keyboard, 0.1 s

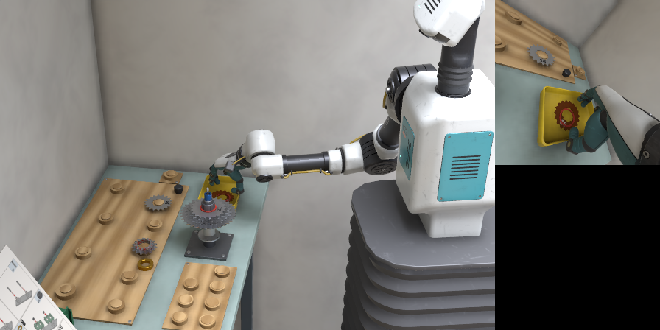R -59 1176 1803, -3 100 9, -76 -8 65, 63, tips 16 17 107, 18 99 126, 4 90 124, -10 40 66, -21 39 60. Base. Camera 1208, 0 52 85, 100 0 0

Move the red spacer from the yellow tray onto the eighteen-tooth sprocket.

> a1 k1 e4 x29 index 0 -3 -4 middle 1 -1 -9
